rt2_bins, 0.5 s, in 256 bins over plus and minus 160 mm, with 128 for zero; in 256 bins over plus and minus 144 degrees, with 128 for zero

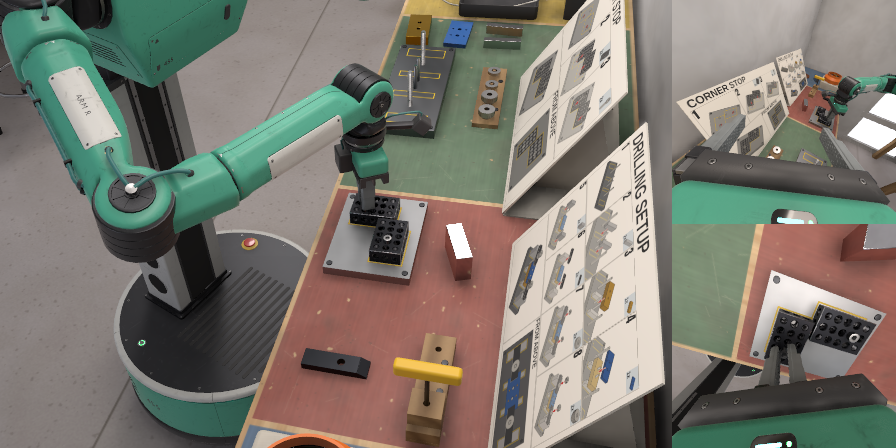R 523 -45 54, -1 0 -100, 78 -63 -1, 12. L 467 434 332, 66 -68 -33, -71 -70 2, 110. Base. Camera 1074 -786 886, -46 55 -69, 80 59 -7

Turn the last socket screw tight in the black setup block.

0 127 128 129 128 128 75 255 128 128 128 128 128 128 0 128 128 128
